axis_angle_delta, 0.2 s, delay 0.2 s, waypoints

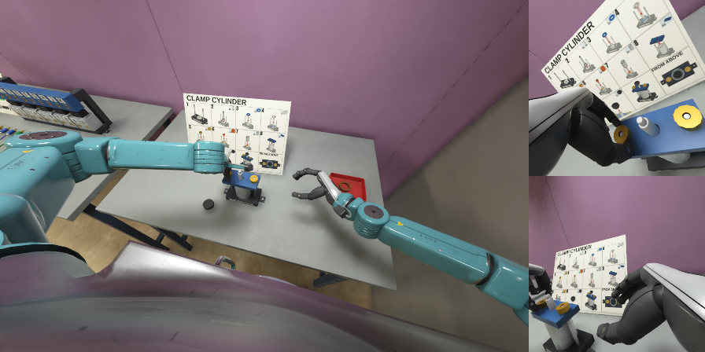R 426 -7 154, 2 87 -50, 98 9 19, 46, tips 15 17 125, 21 77 125, 4 77 125. L 427 232 143, 0 0 -100, -91 -42 0, 19, tips 15 -23 124, 15 -71 125, 7 -43 74. Base. Head 14 54. Camera 102 18 634, 57 14 -81, 25 -97 0

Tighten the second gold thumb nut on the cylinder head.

right position: 0.0 0.0 0.0; gripper: 4.6; thumb: 0.0 -0.1 0.0; middle: 0.0 0.1 0.1
left position: 0.0 0.0 -0.1; rotation: 0.01 0.03 -1.00 1.0; gripper: 1.3; thumb: -0.1 -0.4 0.0; index: 0.0 0.5 0.0; middle: 0.0 0.0 0.0
base: -0.1 0.0 0.0
